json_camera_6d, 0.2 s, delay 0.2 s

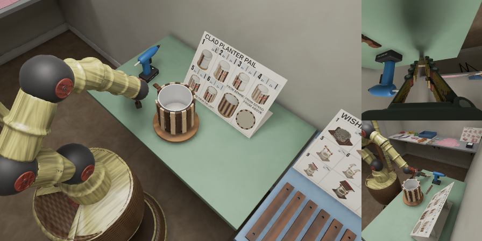R -257 -171 1226, -35 -20 92, -89 37 -26, 19. Base. Camera 1001, 0 -55 -83
{"arm": {"position": [-0.257, -0.171, 1.226], "rotation": [0.292, 0.906, 0.305, -0.892, 0.374, -0.255], "gripper": 0.019}, "base": [0.000, 0.000, 0.000]}

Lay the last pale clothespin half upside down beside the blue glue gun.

{"arm": {"position": [-0.253, -0.151, 1.244], "rotation": [0.379, 0.925, 0.017, -0.893, 0.370, -0.257], "gripper": 0.017}, "base": [0.000, 0.000, 0.000]}
